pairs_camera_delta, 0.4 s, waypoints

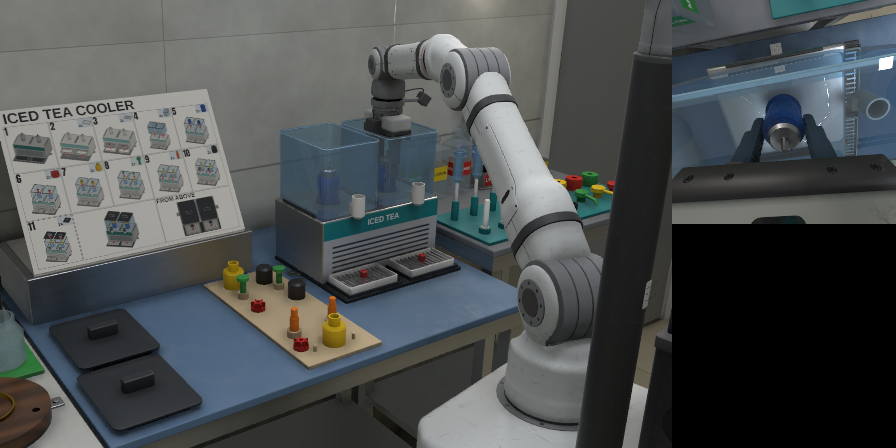R 107 -118 1738, 0 94 35, 51 30 -81, 44. Camera 691, 2 -94 -35

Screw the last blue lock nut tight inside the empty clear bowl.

position x=+0 y=+1 z=-1 rotation rx=+0.2 ry=+45.9 rz=+17.4 grip=-10
